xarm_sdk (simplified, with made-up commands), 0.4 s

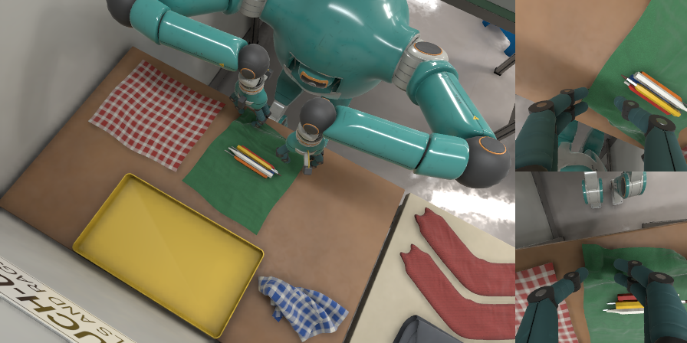R 344 -102 847, 0 1 -100, 10 99 1, 37, tips 0 -27 146, 12 26 147, -12 26 146. L 407 81 871, 1 2 -100, 43 -90 -2, 37, tips 0 27 146, 12 -26 147, -12 -26 146. Base. Camera 749 87 1669, -31 -10 -95, -48 87 7
right.set_servo_cartesian([344.3, -101.7, 847.4, 179.5, 0.1, 174.0])
right.set_gripper_position(247)
right.move_thumb(0.0, -27.3, 145.8)
right.move_index(11.5, 26.3, 146.7)
right.move_middle(-11.5, 26.5, 146.4)
left.set_servo_cartesian([406.8, 80.7, 870.5, -179.1, -1.3, 25.2])
left.set_gripper_position(248)
left.move_thumb(0.0, 27.5, 145.5)
left.move_index(11.5, -26.3, 146.8)
left.move_middle(-11.5, -26.5, 146.2)
base.move(0.0, 0.0, 0.0)

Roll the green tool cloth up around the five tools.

right.set_servo_cartesian([343.8, -103.2, 845.7, 179.0, 0.1, 174.0])
right.move_thumb(0.0, -27.2, 146.0)
right.move_index(11.5, 26.6, 146.8)
right.move_middle(-11.5, 26.9, 146.5)
left.set_servo_cartesian([390.7, 78.0, 857.6, -178.5, -1.2, 9.3])
left.set_gripper_position(253)
left.move_thumb(0.0, 27.9, 145.9)
left.move_index(11.5, -26.9, 146.1)
left.move_middle(-11.5, -26.9, 146.2)
